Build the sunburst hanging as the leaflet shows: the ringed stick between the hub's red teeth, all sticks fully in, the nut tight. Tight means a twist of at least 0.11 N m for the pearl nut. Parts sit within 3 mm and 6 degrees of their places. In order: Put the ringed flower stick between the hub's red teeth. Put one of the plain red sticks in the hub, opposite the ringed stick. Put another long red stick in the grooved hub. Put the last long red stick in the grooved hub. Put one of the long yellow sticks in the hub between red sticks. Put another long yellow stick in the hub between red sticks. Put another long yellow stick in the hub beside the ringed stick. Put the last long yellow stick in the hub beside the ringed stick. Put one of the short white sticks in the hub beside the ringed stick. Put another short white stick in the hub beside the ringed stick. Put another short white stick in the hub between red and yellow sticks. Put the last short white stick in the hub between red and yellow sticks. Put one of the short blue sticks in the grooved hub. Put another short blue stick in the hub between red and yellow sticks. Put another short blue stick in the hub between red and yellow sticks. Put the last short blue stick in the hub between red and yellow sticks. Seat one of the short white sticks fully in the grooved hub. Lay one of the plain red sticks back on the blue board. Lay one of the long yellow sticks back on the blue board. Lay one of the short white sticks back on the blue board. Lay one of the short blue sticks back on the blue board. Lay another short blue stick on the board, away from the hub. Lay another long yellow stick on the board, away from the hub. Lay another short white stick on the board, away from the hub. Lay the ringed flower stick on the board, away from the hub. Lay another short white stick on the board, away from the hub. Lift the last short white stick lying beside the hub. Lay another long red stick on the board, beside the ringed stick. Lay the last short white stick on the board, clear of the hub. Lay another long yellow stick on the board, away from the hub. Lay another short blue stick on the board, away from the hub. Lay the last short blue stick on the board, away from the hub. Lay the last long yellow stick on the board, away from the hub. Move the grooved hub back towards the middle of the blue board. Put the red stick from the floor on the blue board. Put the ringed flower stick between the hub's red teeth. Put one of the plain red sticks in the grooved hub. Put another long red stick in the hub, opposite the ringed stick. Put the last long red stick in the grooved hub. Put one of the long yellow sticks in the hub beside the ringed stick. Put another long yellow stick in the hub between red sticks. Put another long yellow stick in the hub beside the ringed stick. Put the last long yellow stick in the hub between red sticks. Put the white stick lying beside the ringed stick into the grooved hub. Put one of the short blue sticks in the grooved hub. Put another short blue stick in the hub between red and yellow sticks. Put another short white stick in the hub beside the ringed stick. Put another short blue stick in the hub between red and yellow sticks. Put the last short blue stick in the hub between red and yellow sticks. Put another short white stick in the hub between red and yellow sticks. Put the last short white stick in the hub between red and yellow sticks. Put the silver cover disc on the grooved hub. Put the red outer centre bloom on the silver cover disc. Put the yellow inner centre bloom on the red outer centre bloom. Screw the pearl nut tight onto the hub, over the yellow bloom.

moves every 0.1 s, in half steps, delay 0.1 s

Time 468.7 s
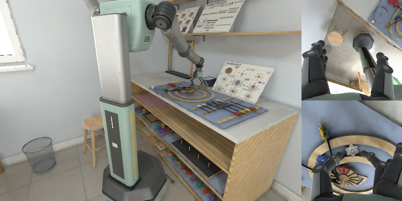C522 R611614619496600503585505447046t500467645i523602629m500531647r477598633e562527548 L446498639500600500584500446126t500576645i523426647m500426647r477426647e378424609

hold
hold
hold
Rr500504496
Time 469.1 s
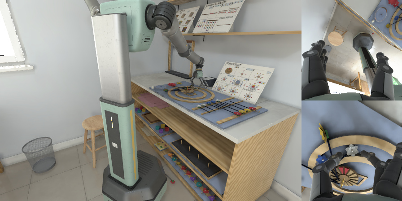C522 R611614619496600503585505447046t500467645i523602629m500531647r477597634e562527548 L446498639500600500584500446126t500576645i523426647m500426647r477426647e378424609

hold
hold
hold
hold
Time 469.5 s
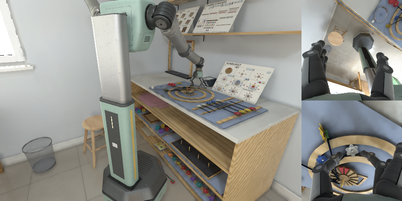C522 R611614619496600503585505447046t500467645i523602629m500531647r477597634e562527548 L446498639500600500584500446126t500576645i523426647m500426647r477426647e378424609

Rr500504497
hold
hold
Rr500504496
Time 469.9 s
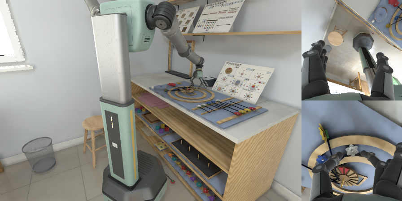C522 R611614619496600503585505447046t500467645i523602629m500531647r477599632e562527548 L446498639500600500584500446126t500576645i523426647m500426647r477426647e378424609

hold
Rr500504497
hold
hold
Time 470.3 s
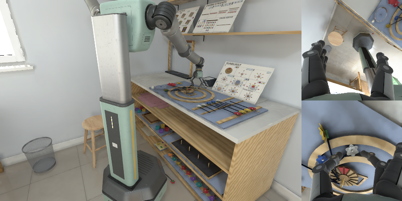C522 R611614619496600503585505447046t500467645i523602629m500531647r477600631e562527548 L446498639500600500584500446126t500576645i523426647m500426647r477426647e378424609

Rr500501499
hold
hold
hold
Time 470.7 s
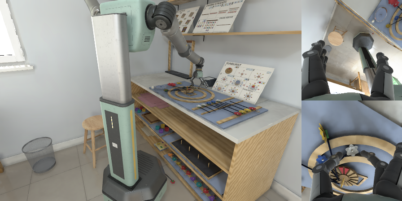C522 R611614619496600503585505447046t500467645i523602629m500531647r477602629e562527548 L446498639500600500584500446126t500576645i523426647m500426647r477426647e378424609

hold
hold
hold
hold
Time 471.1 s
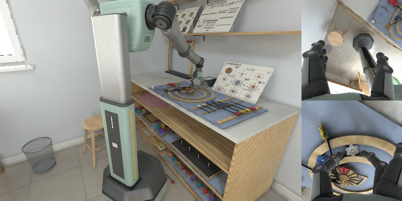C522 R611614619496600503585505447046t500467645i523602629m500531647r477602629e562527548 L446498639500600500584500446126t500576645i523426647m500426647r477426647e378424609

hold
hold
hold
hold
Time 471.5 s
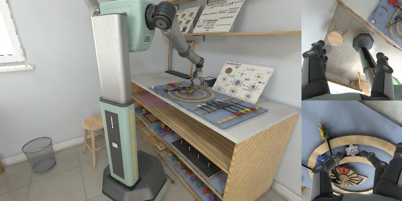C522 R611614619496600503585505447046t500467645i523602629m500531647r477602629e562527548 L446498639500600500584500446126t500576645i523426647m500426647r477426647e378424609

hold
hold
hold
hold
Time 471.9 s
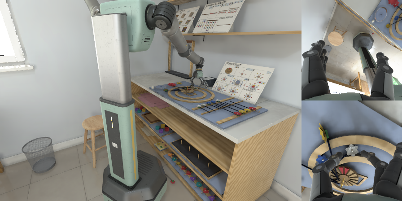C522 R611614619496600503585505447046t500467645i523602629m500531647r477602629e562527548 L446498639500600500584500446126t500576645i523426647m500426647r477426647e378424609

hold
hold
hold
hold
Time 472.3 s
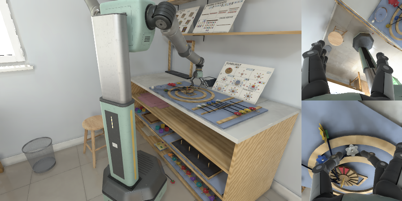C522 R611614619496600503585505447046t500467645i523602629m500531647r477602629e562527548 L446498639500600500584500446126t500576645i523426647m500426647r477426647e378424609

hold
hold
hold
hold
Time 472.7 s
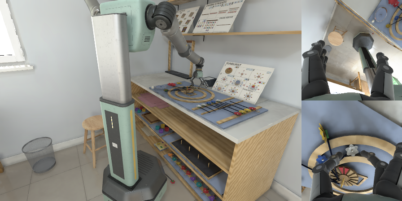C522 R611614619496600503585505447046t500467645i523602629m500531647r477602629e562527548 L446498639500600500584500446126t500576645i523426647m500426647r477426647e378424609

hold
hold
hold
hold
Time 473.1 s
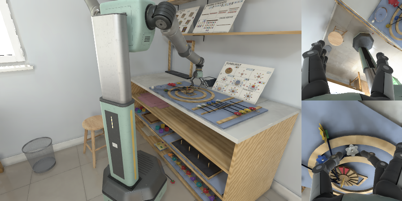C522 R611614619496600503585505447046t500467645i523602629m500531647r477602629e562527548 L446498639500600500584500446126t500576645i523426647m500426647r477426647e378424609

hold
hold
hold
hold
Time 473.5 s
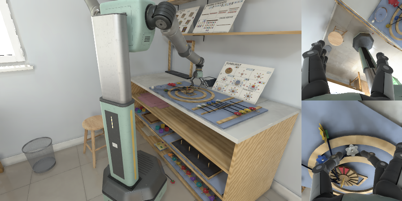C522 R611614619496600503585505447046t500467645i523602629m500531647r477602629e562527548 L446498639500600500584500446126t500576645i523426647m500426647r477426647e378424609

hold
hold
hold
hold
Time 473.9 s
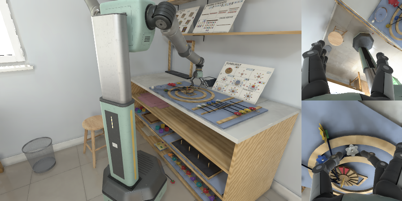C522 R611614619496600503585505447046t500467645i523602629m500531647r477602629e562527548 L446498639500600500584500446126t500576645i523426647m500426647r477426647e378424609

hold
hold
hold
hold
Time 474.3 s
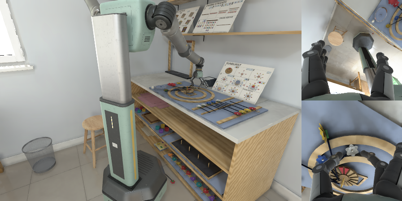C522 R611614619496600503585505447046t500467645i523602629m500531647r477602629e562527548 L446498639500600500584500446126t500576645i523426647m500426647r477426647e378424609

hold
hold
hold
L500502496
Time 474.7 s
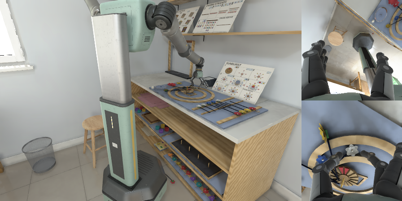C522 R611614619496600503585505447046t500467645i523602629m500531647r477602629e562527548 L446498639500600500584500446126t500576645i523426647m500426647r477426647e378424609

Re499512498 L500510496e505510502
R500496496e495534494 L501518497e505520502
R498496496501498502500e495544494 L499524498e505528502
R498496496e495542496 L501530497e505532502
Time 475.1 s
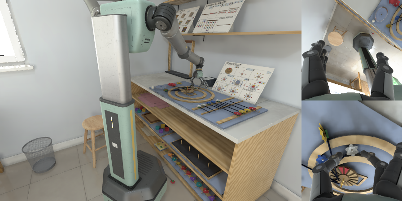C522 R611614619496600503585505447046t500467645i523602629m500531647r477602629e560534547 L447502639500600500584500446126t500576645i523426647m500426647r477426647e378429609

R498498496500500500500e496540497 L500532496e505532502
Re497536499 L500530496e505530502
Re498526501 L500524496e505526502
R500498496e502516504 L501518497e506520504
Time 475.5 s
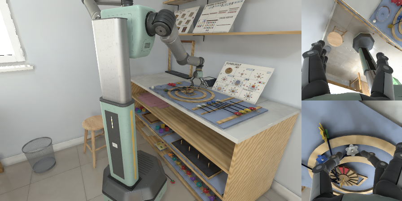C522 R611614619496600503585505447046t500467645i523602629m500531647r477602629e559544545 L447509639500600500584500446126t500576645i523426647m500426647r477426647e378435609

Re504504503 L499510498e505510502
Le505502502
L500498496
hold
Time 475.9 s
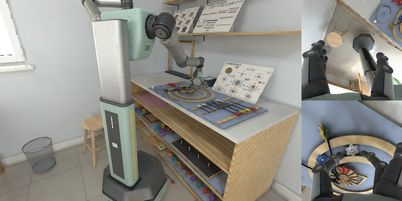C522 R611614619496600503585505447046t500467645i523602629m500531647r477602629e559545545 L446511639500600500584500446126t500576645i523426647m500426647r477426647e378437609

hold
hold
hold
hold
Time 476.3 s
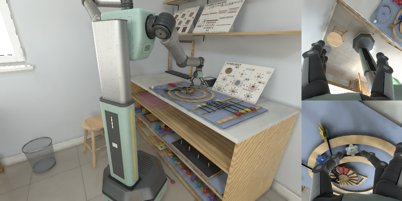C522 R611614619496600503585505447046t500467645i523602629m500531647r477602629e559545545 L446511639500600500584500446126t500576645i523426647m500426647r477426647e378437609

hold
hold
hold
hold
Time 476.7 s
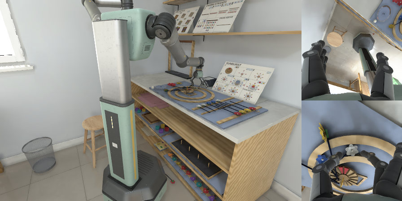C522 R611614619496600503585505447046t500467645i523602629m500531647r477602629e559545545 L446511639500600500584500446126t500576645i523426647m500426647r477426647e378437609

hold
hold
hold
hold
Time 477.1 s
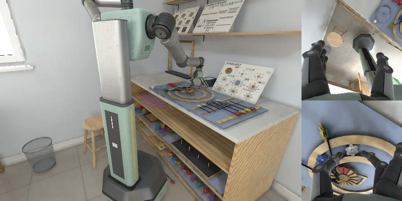C522 R611614619496600503585505447046t500467645i523602629m500531647r477602629e559545545 L446511639500600500584500446126t500576645i523426647m500426647r477426647e378437609

hold
hold
hold
hold
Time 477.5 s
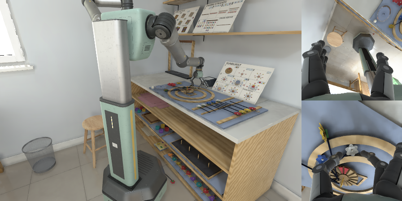C522 R611614619496600503585505447046t500467645i523602629m500531647r477602629e559545545 L446511639500600500584500446126t500576645i523426647m500426647r477426647e378437609

R499506498
R499514498
R498516496
R498516496
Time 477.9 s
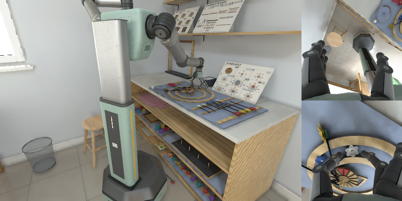C522 R611616619495600503585505447046t500467645i523602629m500531647r477602629e559544545 L446511639500600500584500446126t500576645i523426647m500426647r477426647e378437609

R498512496
R501506497
hold
R498502496
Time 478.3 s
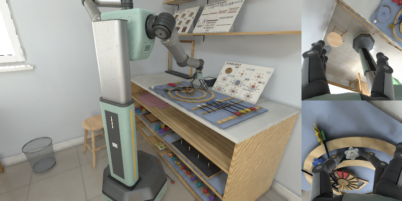C522 R611619619496600503585505447045t500467645i523602629m500530647r477602629e560544546 L446511639500600500584500446126t500576645i523426647m500426647r477426647e378437609

R498502496
Rm500501500
hold
hold
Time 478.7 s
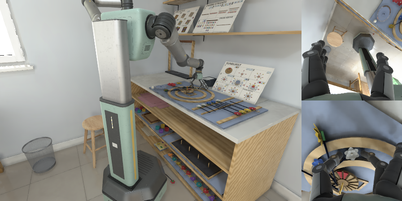C522 R611619619496600503585505447045t500467645i523602629m500530646r477602629e560544546 L446511639500600500584500446126t500576645i523426647m500426647r477426647e378437609

hold
hold
Rm500501501
hold
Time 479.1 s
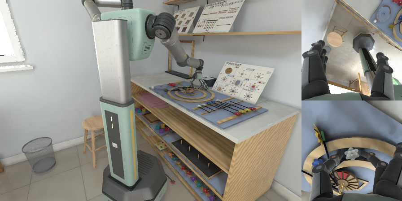C522 R611619619496600503585505447046t500467645i523602629m500531646r477602629e560544546 L446511639500600500584500446126t500576645i523426647m500426647r477426647e378437609

hold
hold
Rm500502501
hold
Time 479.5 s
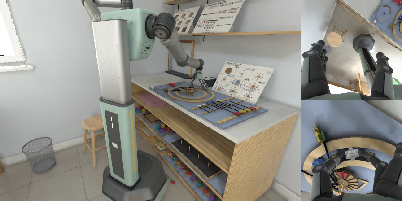C522 R611619619496600503585505447046t500467645i523602629m500531646r477602629e560544546 L446511639500600500584500446126t500576645i523426647m500426647r477426647e378437609

hold
hold
hold
hold
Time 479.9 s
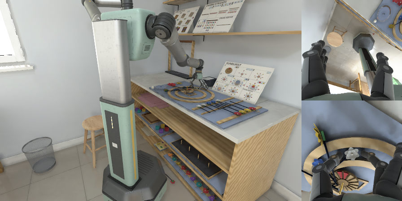C522 R611619619496600503585505447046t500467645i523602629m500531647r477602629e559544546 L446511639500600500584500446126t500576645i523426647m500426647r477426647e378437609

hold
hold
hold
hold
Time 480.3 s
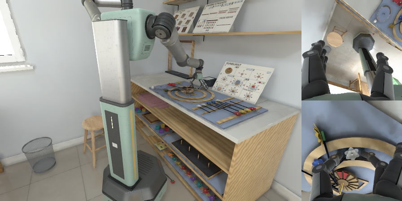C522 R611619619496600503585505447046t500467645i523602629m500531647r477602629e559544546 L446511639500600500584500446126t500576645i523426647m500426647r477426647e378437609

hold
hold
hold
hold
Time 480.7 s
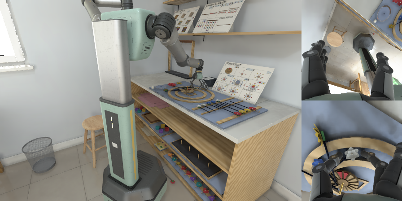C522 R611619619496600503585505447046t500467645i523602629m500531647r477602629e559544546 L446511639500600500584500446126t500576645i523426647m500426647r477426647e378437609

hold
Rm500502501
hold
hold
